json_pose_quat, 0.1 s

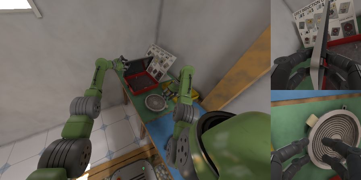R 474 -432 69, 1 35 -94, 4 93 35, 22, tips 19 -19 147, 18 19 147, -18 19 147, -18 -19 146. L 795 -200 249, 47 -80 -38, -83 -26 -49, 1, tips 18 12 145, 18 -5 143, -18 -6 142, -18 10 145. Base. Head -20 46. Camera 111 -29 654, 66 -23 -72, -33 -94 0
{"right": {"position": [0.474, -0.432, 0.069], "rotation": [0.000, 0.019, 0.983, 0.180], "gripper": 0.022, "thumb": [0.019, -0.019, 0.147], "index": [0.018, 0.019, 0.147], "middle": [-0.018, 0.019, 0.147], "ring": [-0.018, -0.019, 0.146]}, "left": {"position": [0.795, -0.200, 0.249], "rotation": [0.134, 0.581, -0.592, 0.542], "gripper": 0.001, "thumb": [0.018, 0.012, 0.145], "index": [0.018, -0.005, 0.143], "middle": [-0.018, -0.006, 0.142], "ring": [-0.018, 0.010, 0.145]}, "base": [0.000, 0.000, 0.000], "head": [-0.341, 0.798]}

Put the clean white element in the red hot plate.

{"right": {"position": [0.486, -0.432, 0.044], "rotation": [0.003, 0.020, 0.984, 0.178]}, "left": {"position": [0.795, -0.200, 0.250], "rotation": [0.135, 0.580, -0.591, 0.543], "gripper": 0.000, "thumb": [0.018, -0.002, 0.139], "index": [0.019, 0.009, 0.136], "middle": [-0.017, 0.009, 0.135], "ring": [-0.017, -0.012, 0.133]}, "head": [-0.339, 0.798]}
